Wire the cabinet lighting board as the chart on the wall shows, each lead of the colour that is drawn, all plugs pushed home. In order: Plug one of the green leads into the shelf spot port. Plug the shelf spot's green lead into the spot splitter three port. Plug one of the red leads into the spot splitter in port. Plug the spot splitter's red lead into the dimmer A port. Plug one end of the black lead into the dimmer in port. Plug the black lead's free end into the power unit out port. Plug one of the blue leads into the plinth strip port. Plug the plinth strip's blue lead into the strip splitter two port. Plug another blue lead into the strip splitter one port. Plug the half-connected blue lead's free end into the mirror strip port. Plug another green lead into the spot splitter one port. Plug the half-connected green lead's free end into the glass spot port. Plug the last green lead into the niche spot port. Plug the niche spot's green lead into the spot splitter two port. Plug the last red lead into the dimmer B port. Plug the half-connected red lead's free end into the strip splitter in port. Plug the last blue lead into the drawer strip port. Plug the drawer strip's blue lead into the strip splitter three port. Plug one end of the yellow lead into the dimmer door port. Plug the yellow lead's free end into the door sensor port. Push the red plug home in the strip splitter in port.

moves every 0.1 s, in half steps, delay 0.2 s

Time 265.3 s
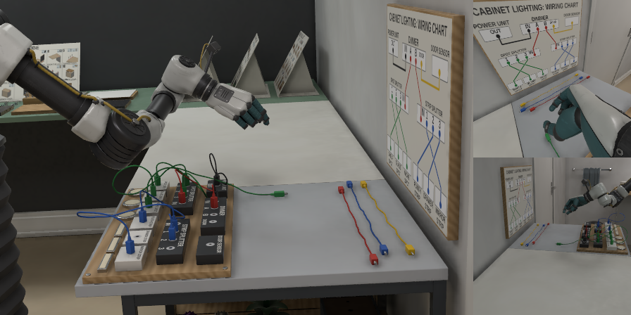C515 R509586660555572542564497423011t515528624i515566625m506544574r490541566l479539560e435576590

R480496509500492500500 B517505482
R482496509500492500500 B517505482
R480496509502492499500 B517504482
R480496509500492500500 B518504481
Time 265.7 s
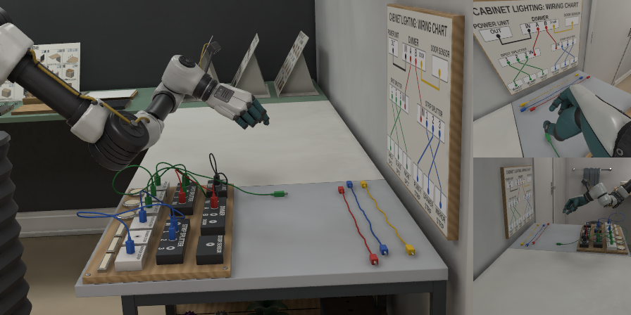C515 R509586660555572542564496423011t515528624i515566625m506544574r490541566l479539560e434577590

R482498509500492500500 B518504481
R480498509500492500500 B517505482
R480498509500492500500 B517505482
R477496508500492500500 B518505482
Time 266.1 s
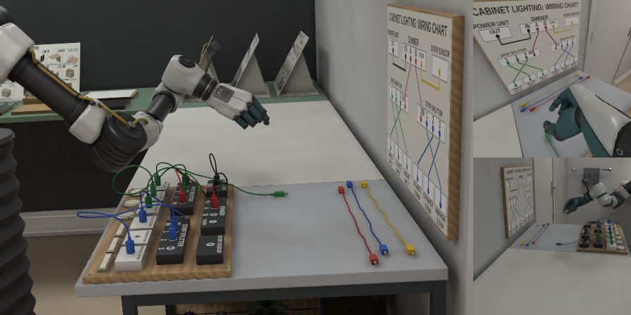C515 R510586660555572542564497423011t515528624i515566625m506544574r490541566l479539560e433578591

R479496507500492500500 B518504482
R482498509500492500500 B517504482
R484496508500492500500 B516504482
R482496509500492500500 B516504482
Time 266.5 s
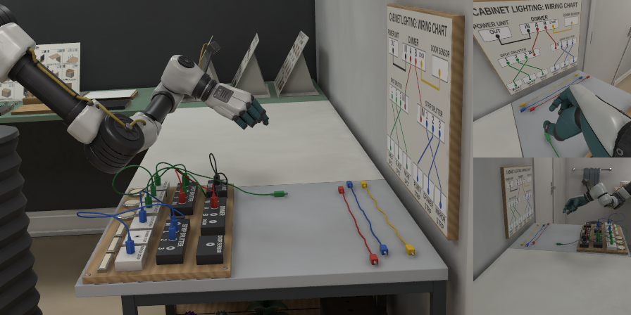C515 R509586660555572543564497423011t515528624i515566625m506544574r490541566l479539560e432579592

R480494509500492500500 B516504483
R480496509500494500500 B516504484
R482496509500494500500 B516504484
R484498508500494500500 B515504484
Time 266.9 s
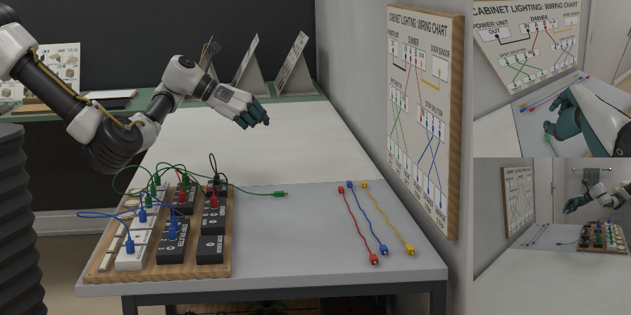C515 R509586660555572542564497423011t515528624i515566625m506544574r490541566l479539560e431579592

R486498507500492500500 B514504485
R484496508 B514504486
R483496506499494498500 B514503486
R484496508499494498500 B512503486
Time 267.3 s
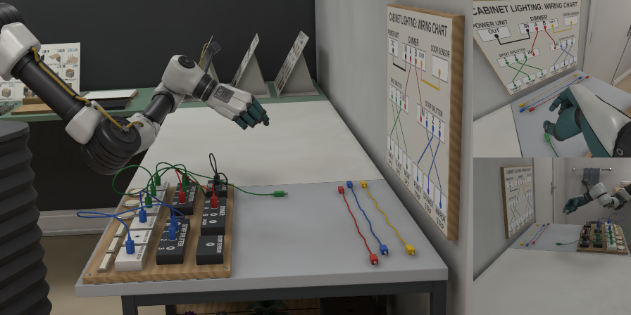C515 R509586660555572542563497423011t515528624i515566625m506544574r490541566l479539560e430580593

R487498507500494500500 B512503487
R487496505502494499500 B511503488
R487496507500494500500 B511503489
R487496507 B510503490
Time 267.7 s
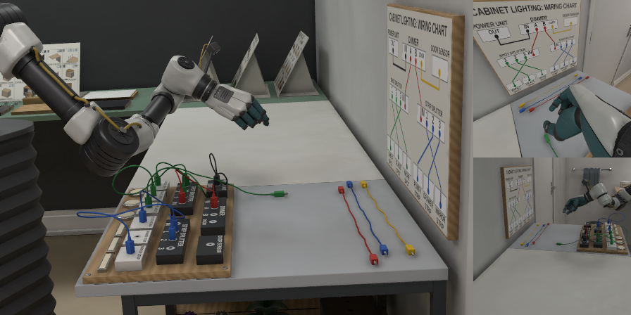C515 R509586659555572542563496423011t515528624i515566625m506544574r490541566l479539560e429581593

R487496507500496500500 B509502490
R489496506500496500500 B508502491
R490498501500496500500 B508502492
R491496503 B507502493
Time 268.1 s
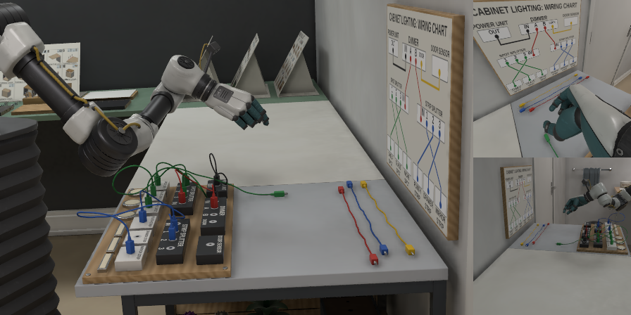C515 R509586660555572542563496423011t515528624i515566625m506544574r490541566l479539560e428581594

R491496505500498500500 B506502493
R493496505500498500500 B505501494
R492496503 B504501496
R494498502500498500500 B504501497
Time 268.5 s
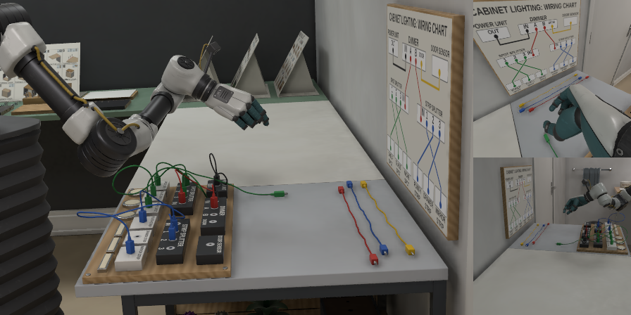C515 R509586659555572542563497423011t515528624i515566625m506544574r490541566l479539560e428581594

B503501497
R494496502500498500500
R496496501
hold
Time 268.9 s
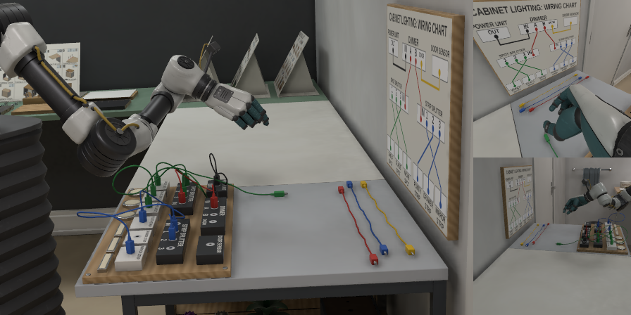C515 R509586659555572542563497423011t515528624i515566625m506544574r490541566l479539560e427581594

hold
hold
hold
R498514507503512501500
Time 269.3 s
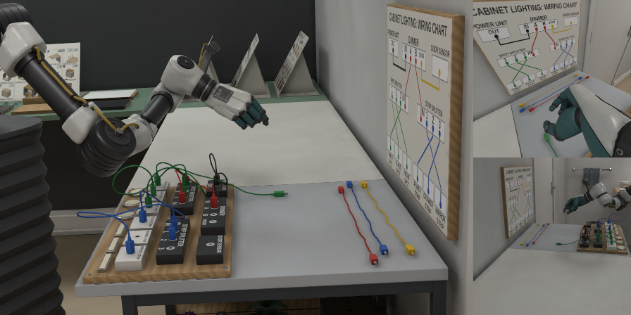C515 R509586659555572542564497423011t515528624i515566625m506544574r490541566l479539560e427581594

R496536512508526504500
R495558521512544509500
R494570525514556510500
R495574527508562510500
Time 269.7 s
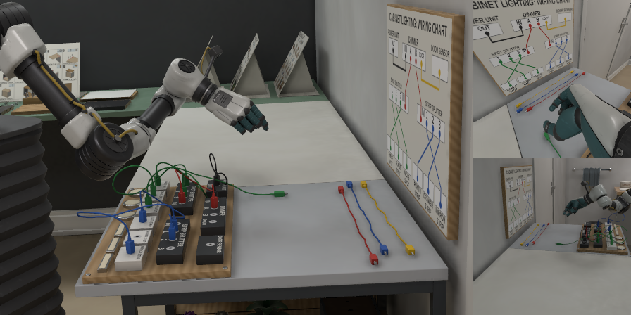C515 R509590660558572539555500417011t515528624i515566625m506544574r490541566l479539560e425585600

R494574525501560510500
R495570523493554511500
R496566518489544510500
R494564513488532508500
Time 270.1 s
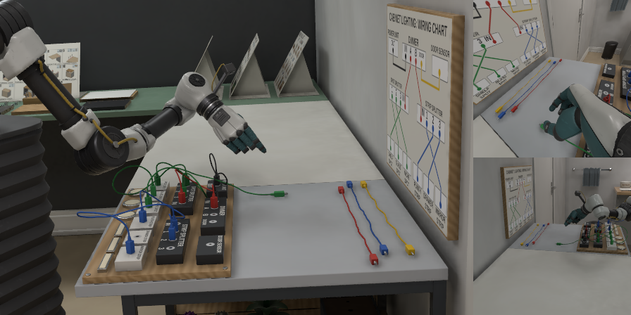C515 R509605664564575518519507402011t515528624i515566625m506544574r490541566l479539560e418590624

R494560508490520508500
R495556504495510504500
R498546501
R497530499
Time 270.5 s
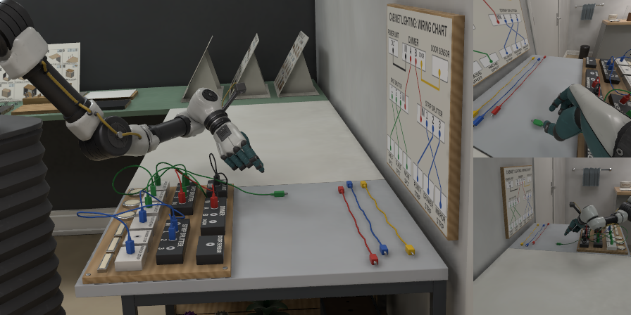C515 R508617666562579500499500400011t515528624i515566625m506544574r490541566l479539560e418587640

R497510499500500500500
hold
hold
hold
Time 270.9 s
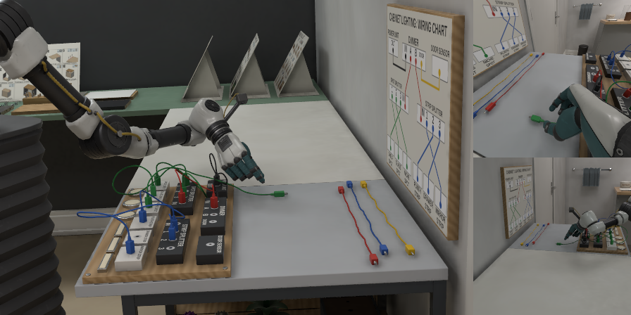C515 R508623666562579499499500400011t515528624i515566625m506544574r490541566l479539560e417586642

hold
hold
R499494496
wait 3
R514508497
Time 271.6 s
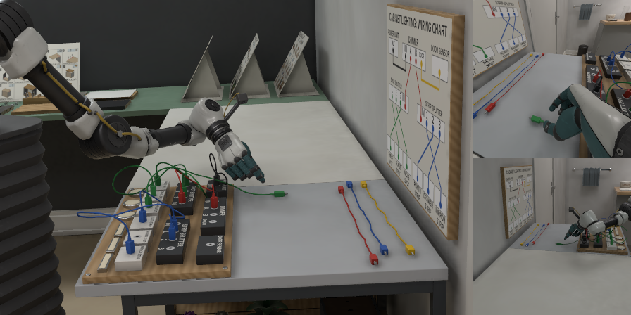C515 R508623666562579499499500400011t515528624i515566625m506544574r490541566l479539560e418586642

R530522496500498500500
R539534497
R535536498
R525534498
R512528498
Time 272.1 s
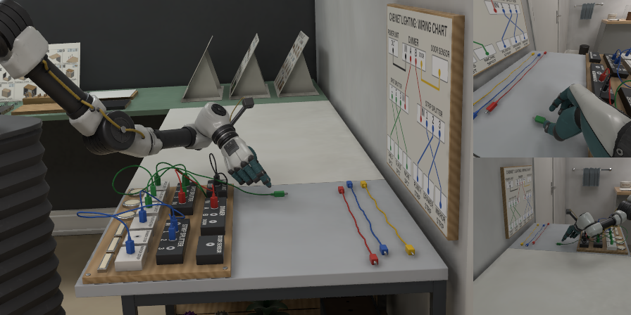C515 R513627665561579499499499400011t515528624i515566625m506544574r490541566l479539560e420584644

R502518499
Rt500504500i500496500
hold
Ri500496500
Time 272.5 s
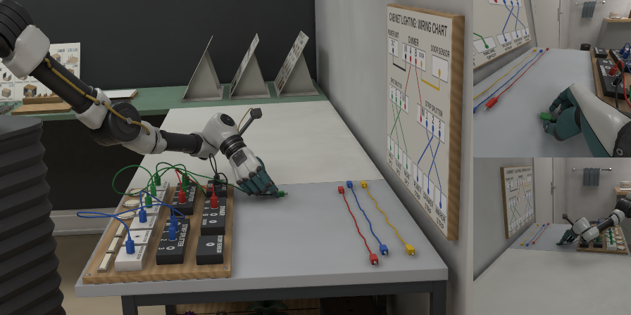C515 R517633665561579499499500400011t515528624i515566625m506544574r490541566l479539560e423580648

Rt500503500i501496500
Rt500503500i501496500
Rt500504500i501495500
Rt499504500i500495500
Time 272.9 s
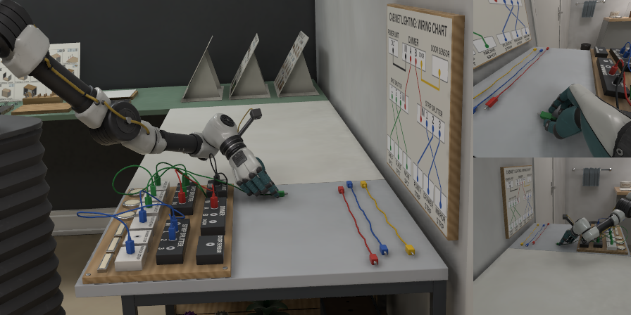C515 R517633665561579500499500400006t515532624i516561625m506544574r490541566l479539560e423580648

Rt500502499i500498499
Rt500508497i501493497m500500498r500500498l500500498
Rt500513495i502488495m500500497r500500497l501500497
R497494499t500512496i502490496m500500497
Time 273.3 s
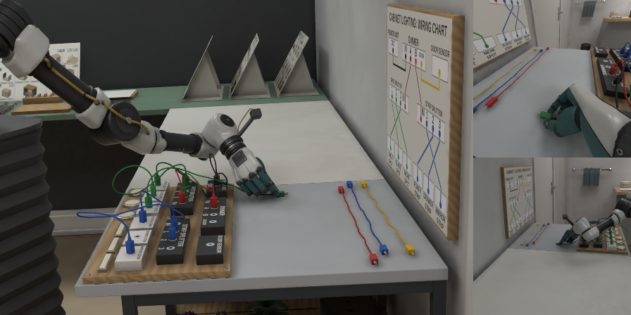C515 R517633665561579500499500400003t516533625i516558626m506544574r490541566l479539560e423580648

R493476498t500506498i501494498m500500497r500500497l501501497
R487456498500498500500t500504499i501496498m500500497r500500497
R483430500495490504500m500500497l500500498
R478414499486482509500m500500497r500500497l500500498
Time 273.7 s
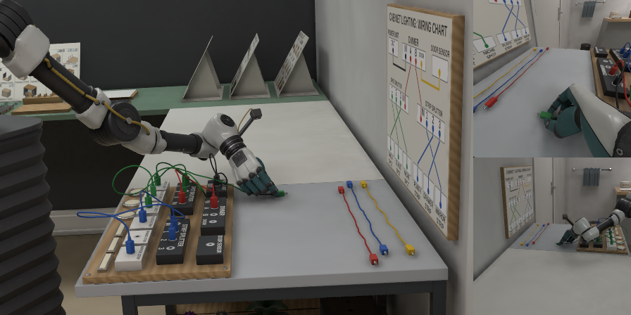C515 R517633665561579499499500400002t516534624i516558625m506544571r490541563l479539556e423580647

R477402500478476514500t500507498i500494498m500500497
R477402500470472517500t501508498i501492498m500500497r500501498l500501498
R479408501466468516500t501510497i501491497m500500497r500501498
R482410502463466515500t501511497i501490497l500501498
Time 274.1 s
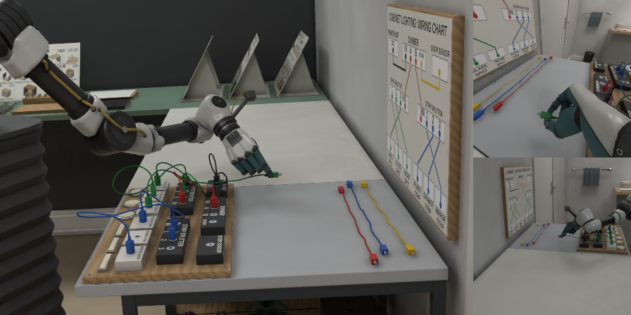C515 R513618665557582499510493401002t515534624i516558625m506544567r490540559l479540554e421585641

R482414502462464513500t501512496i501488496m500501498r500501498
R480416503462466512500i502488496l500501499
R475420500462466512500t501513496r499501499
R471422502462466512500i502487495r499501499
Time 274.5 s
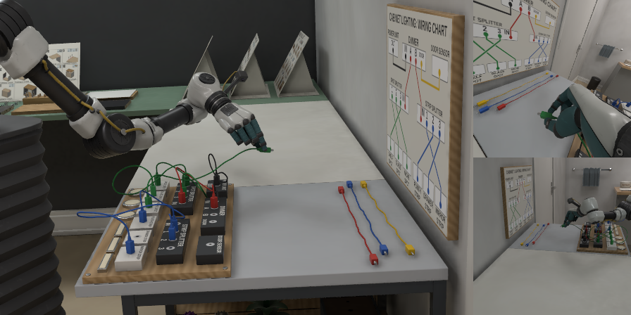C515 R510602665549587492532473409002t515534624i516557625m506545564r490542557l478541552e420585639

R465428502460466512500
R458434500460470514500
R449444499459470515500
R440452498459472517500
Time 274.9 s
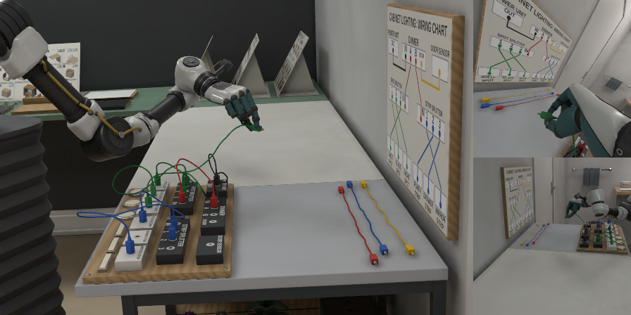C515 R505587665545587480554455428002t515534624i516557625m506545563r490543556l478542551e419587638

R431466497459472521500t502511497i502489496
R424478495460474525500t502513496i502488495
R420494495459474529500
R415508494459472534500t502511496i502489496
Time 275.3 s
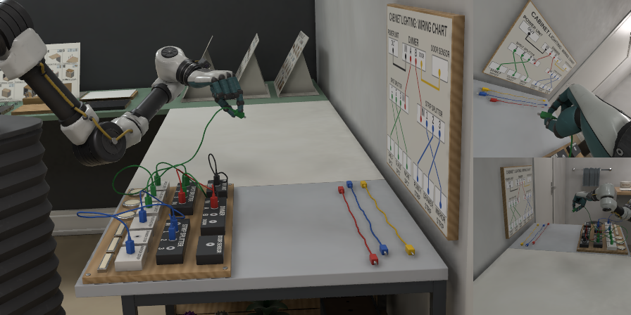C515 R494579664541584465571447453002t515534624i516557625m506545563r490543556l478542551e414590638

R415526494456472539500t501510497i501491497m500500499
R419544493456472543500t501506499i501495499
R430566493455474548500t501505499i501495499m500500501r500500501
R439584496456474550500m500499502l501500501
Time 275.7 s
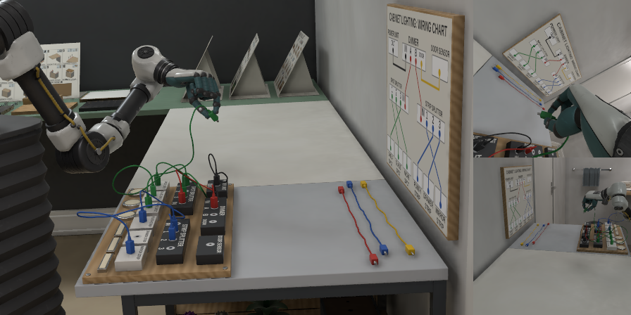C515 R478580663531581449587455482002t516534624i516557625m506545563r490543556l478542551e403595638

R448602497458474549500
R457610498462476543500t500505498r500500501
R468606499470482530500
R477594500479488518500
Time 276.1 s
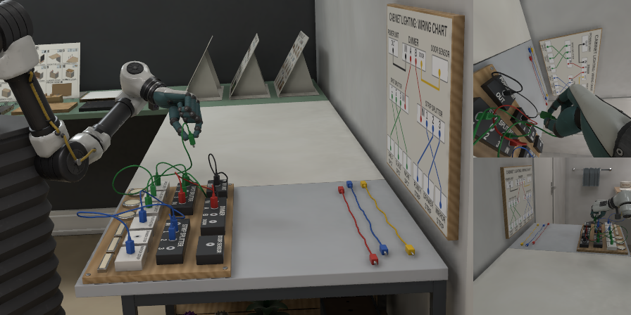C515 R466595661517571431598483507002t516534624i516558625m506544564r490543557l479542552e391599636

R485572501i501494498
R494552500m500500501l500499501
R497528499
Ri500495498
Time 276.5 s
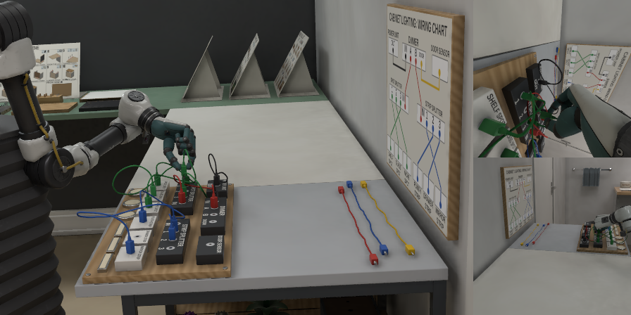C515 R461613661514561422598500518002t516534624i516558625m506544564r490542558l479542552e384600633

R498500501
hold
hold
hold
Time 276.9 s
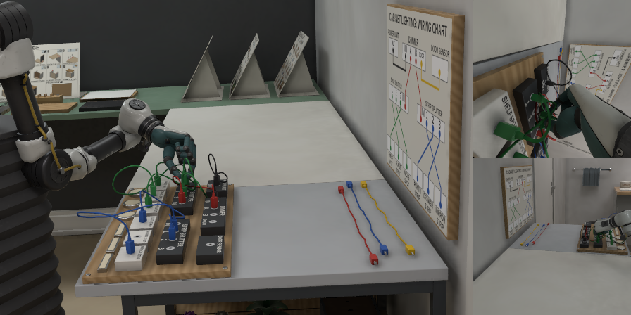C515 R461617660514562422598500518002t515534624i516558625m506544565r490542558l478541553e383601632

hold
hold
R498496501
hold
R499496503
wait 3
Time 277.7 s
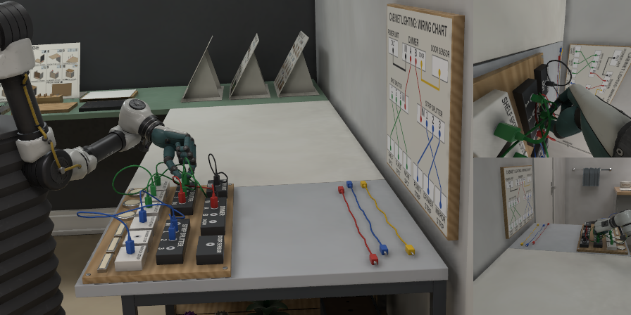C515 R461617661514562422598500518002t515534624i516558625m506544565r490542558l478541553e384601632

R502494506497500497500
R506492511495498493500
R505494513495498493500
R503502509
R499508504
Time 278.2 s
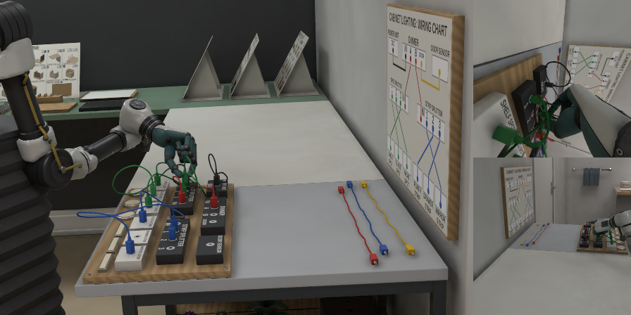C515 R462617662515560422598499518002t515534624i516558625m506544565r490542558l478541553e384600633

R498514501
R498510501
R497506499
R496500495
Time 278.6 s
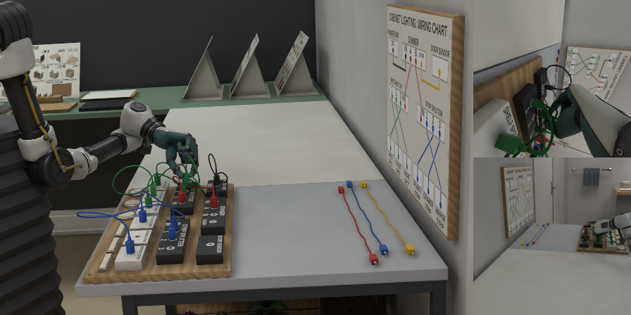C515 R462618663517559421598497519002t515534624i516558625m506544565r490542558l478541553e384600634

R494500489
R493498486
R491498486
R493496492
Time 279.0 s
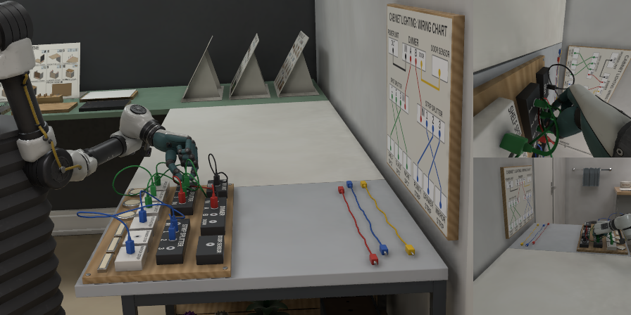C515 R462619662517559421598497519002t515534624i516558625m506544565r490542558l478541553e383600633

R497496499
hold
hold
hold
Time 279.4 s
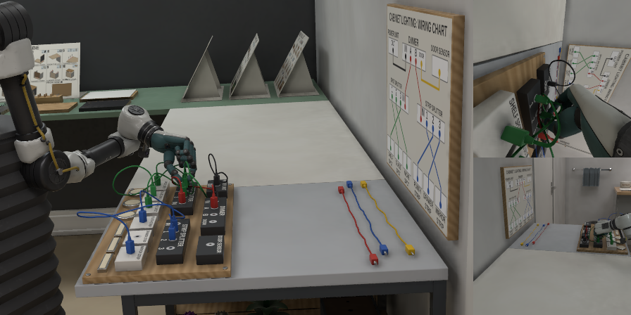C515 R461619660517559421598497519002t515534624i516558625m506544565r490542558l478541553e383601631

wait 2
R496496501502502499500
R496496501504502499500
R496498501
R498502501
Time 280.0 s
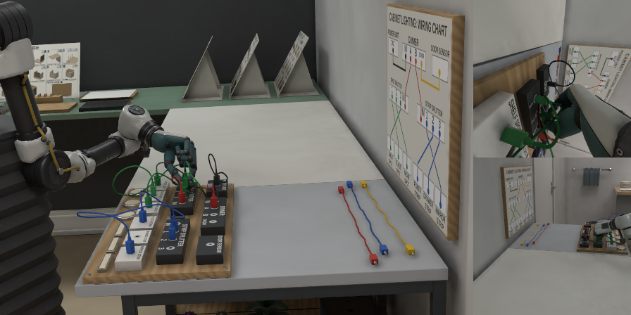C515 R461619661516560421598497518002t515534624i516558625m506544565r490542558l478541553e383601631

R498504501
R498504501t500506499i501494498
R496504499t501505499i501495499
R496506499
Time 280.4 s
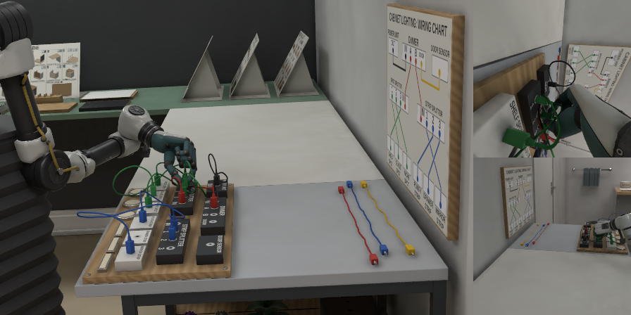C515 R461620661516560422598496518002t515534624i516558625m506544565r490542558l478541553e383601631

Rt502506498i501493498
Rt501505499i501494498m500500499r500500499l500501499
hold
Rt501507499i501492498
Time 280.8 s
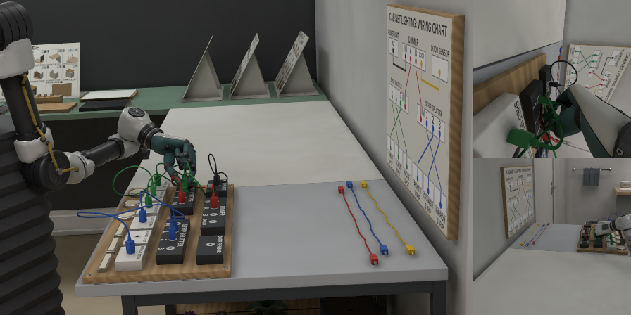C515 R461621661516560422598496518002t515534624i516558625m506544565r490542558l478541553e382601631

Rt501509498i501491497
Rt502510497i502489496m500501499
Rt502512496i502487496r500501499l501500499
Rt501508498i501492498
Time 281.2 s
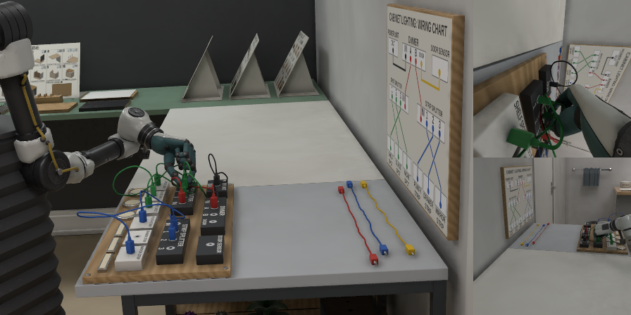C515 R461621661516560422598496518002t514534624i516558625m506544564r490542557l478542552e382601631

Rt501509498i501490497m500500499l500500499
R498500501t502516495i503483494m500499500l500500501
R498504501t504525490i505474488
R496506499t504530486i506469484l501500500
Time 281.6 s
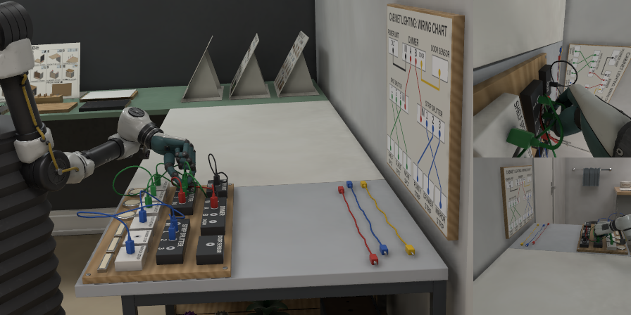C515 R461621661516560422598496518002t514535624i516558626m506545563r490543556l478542551e382601631

R495508498t505530486m500501500
R493510498l500500499
R492512496
R492516496m500500499
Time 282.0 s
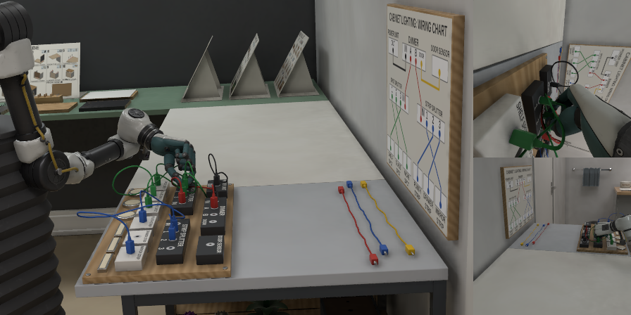C515 R461622661517560422598496518000t513537624i516558626m507545563r490543556l478542551e382601631

R492516494
R492518494
R492520494
R494520494499500503500
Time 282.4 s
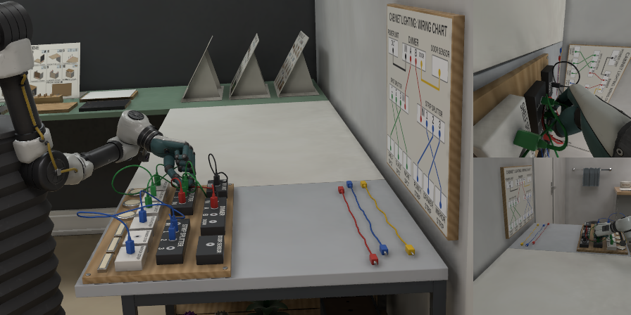C515 R461623661517560422598495518000t511538623i516559626m507545563r490543556l478542551e382601631

R493516492
R490514491
hold
R489514493
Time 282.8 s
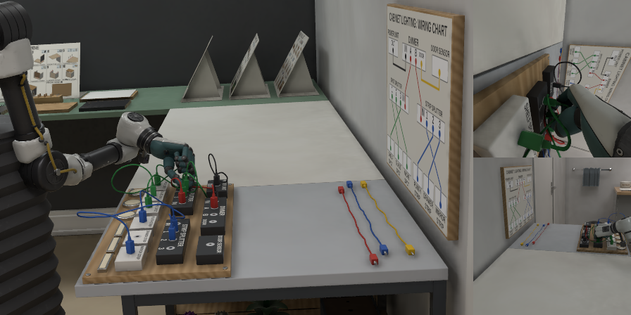C515 R461624661518560422598495518000t509539622i516559626m507545562r490543556l478542551e382601631

R492514494
hold
hold
hold
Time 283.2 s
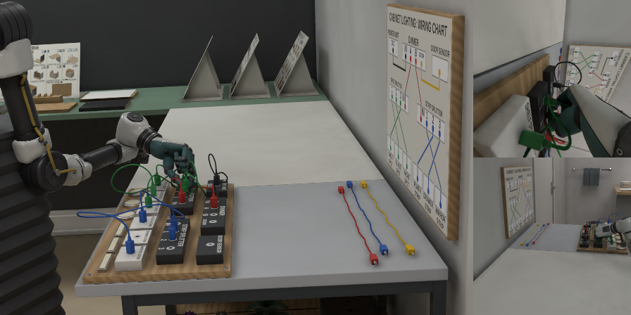C515 R460624661518560422598495518000t508540622i516560626m507545562r490543556l478542551e381601631

hold
R493510492
R491508493
hold
R489512493
hold
R491514493
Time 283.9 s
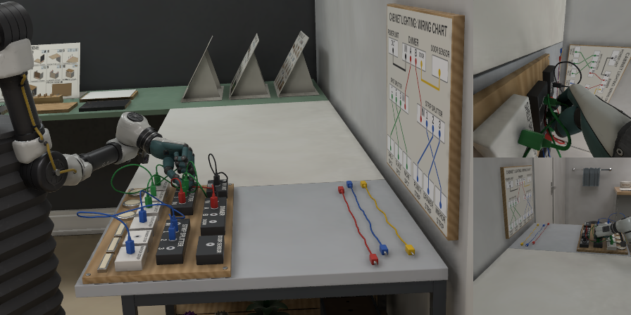C515 R460624661518560422598495518000t508540622i516560626m507545562r490543556l478542551e381601631

R492514490
hold
R490514491
R488514491
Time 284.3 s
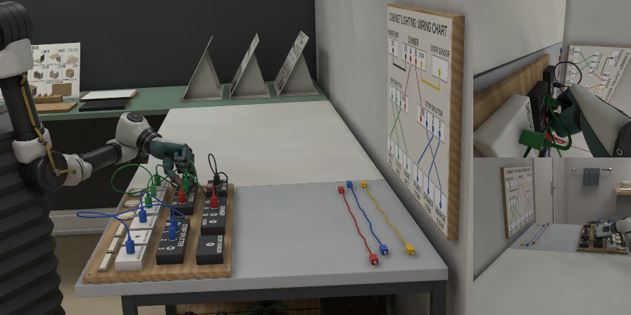C515 R460624661518560422598494518000t508540622i516560626m507545562r490543556l478542551e381601631

hold
R491514493
hold
hold
hold
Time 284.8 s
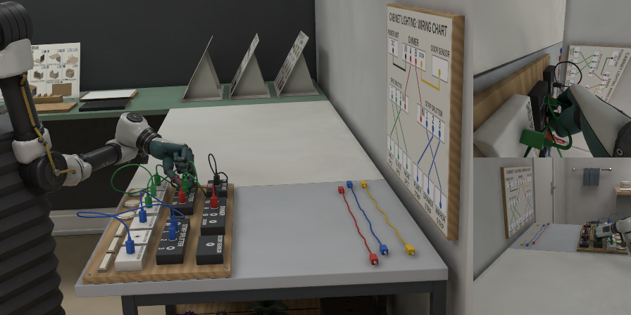C515 R460624661518560422598494518000t508541622i516561626m507545562r490543556l478542551e381601631

R490510491
R490508491
hold
R489512493
R489514493
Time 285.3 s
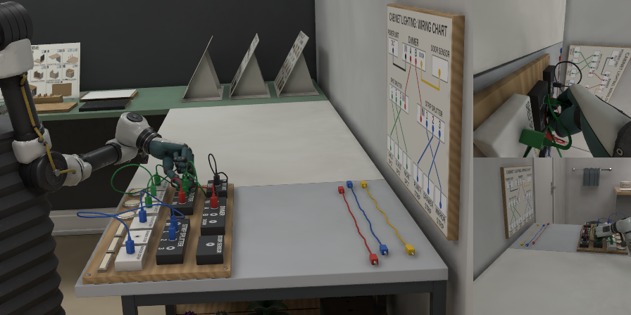C515 R460624661518560422598495518000t508540622i516561626m507545562r490543556l478542551e381601631

R490514491
hold
R490514489
hold
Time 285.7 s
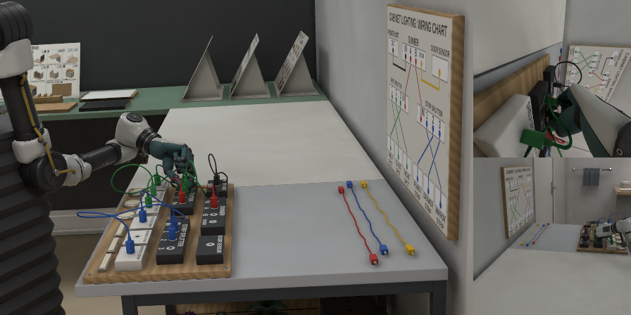C515 R460624661518560422598494518000t508541622i516561626m507545562r490543556l478542551e381601631

R488514489
R488514491
R490514491
hold
hold
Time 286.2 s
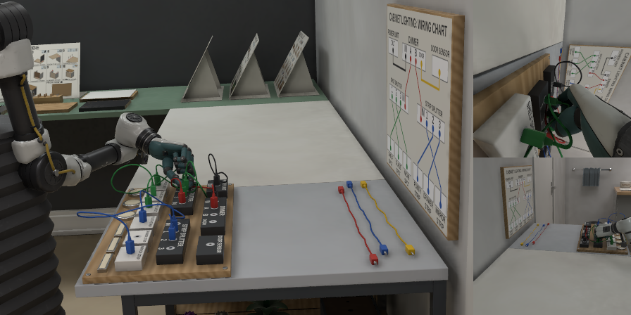C515 R460624661518560422598494518000t508541621i516561626m507545562r490543556l478542551e380601630

hold
R495500498t509521491i506468485m500500501l500500501
R498494501t507509497i503481492m500499505r500500503l500500503
R499492503t506495502i500496498m500499509r500496506l501498506
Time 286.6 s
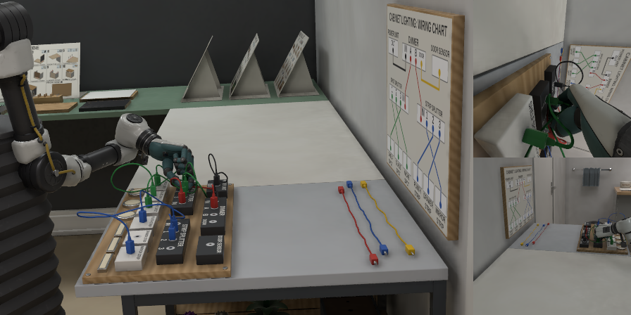C515 R460625661518560422598495518000t509541622i516561626m507545562r490543556l478542551e380601630

Rt505491502i500502499m500499507r500496507l501498507
Rt505492502i499503500m500500504r500498506
Rt503493501i499503500m499500504l501499503
R498496501
